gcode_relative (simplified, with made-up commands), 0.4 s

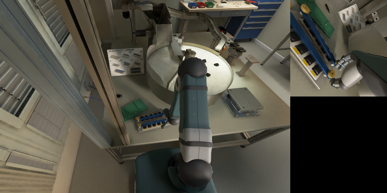R 453 -55 72, 7 -29 -95, 97 24 0, 36, tips 15 21 124, 24 72 126, 6 73 125. Base. Camera 15 167 919, 62 -5 -79, -8 -100 0

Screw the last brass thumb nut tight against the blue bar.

G91 G1 X1.2 Y1.0 Z-11.7 A0.0 B0.0 C0.0 S13.6
M100 (thumb) 0.1 11.3 0.0
M100 (index) -0.3 -13.8 0.0
M100 (middle) 0.2 -12.5 0.0
